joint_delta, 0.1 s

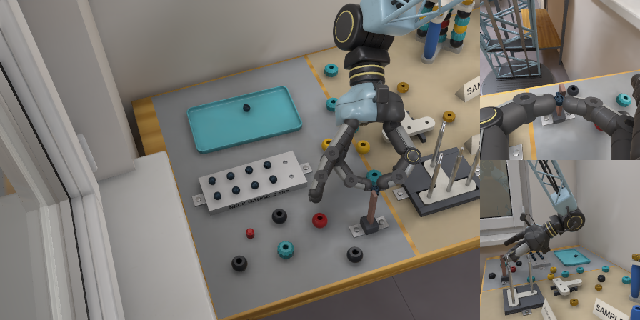R joints 8 54 27 98 7 87 -64, 502 190 877, -86 18 -48, 19 98 3, 7, tips 0 -17 159, 30 101 174, 0 13 161, -30 95 177. Torso joints 448. Base. Camera -47 462 1715, 62 -6 -78, -19 -98 -8

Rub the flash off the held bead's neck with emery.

R498510498500497491498493t500510494i500500500m500484491r500500499 B500500500
